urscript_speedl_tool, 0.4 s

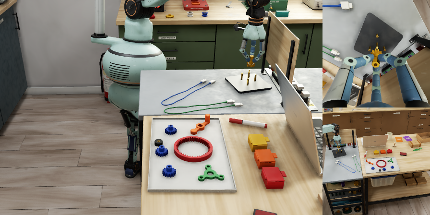R 380 616 1549, 0 100 -1, 96 0 27, 11, tips 0 -14 146, 11 6 146, -12 6 146. Base. Camera 1621, 0 48 88, 100 0 0

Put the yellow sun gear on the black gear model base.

speedl(in_tool([0.010, 0.001, 0.020, 0.01, -0.05, 0.00]), a=5)
rq_move(255)
set_thumb([0.000, 0.000, 0.000])
set_index([0.000, 0.000, 0.000])
set_middle([0.000, 0.000, 0.000])
set_base([0.000, 0.000, 0.000])
